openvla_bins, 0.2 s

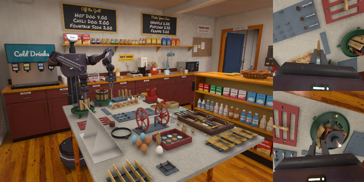R -516 68 1674, 1 97 22, -74 -15 66, 18. L -259 -27 1726, 1 98 22, -99 4 -12, 10. Base. Camera 621, -1 -98 -22

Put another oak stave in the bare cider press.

111 110 110 128 131 128 41 123 128 129 128 124 128 0 128 128 128
